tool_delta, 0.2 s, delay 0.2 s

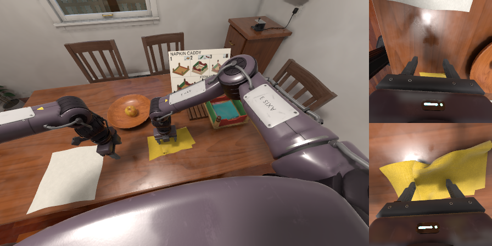R -97 644 309, -1 100 0, 98 1 20, 80. L -316 561 221, 0 100 -1, -20 1 98, 66. Base. Head -12 56. Camera 671, 0 83 56, 100 0 0

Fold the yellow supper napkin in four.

R500509475500500510502 L461514507499500500503 B500500500
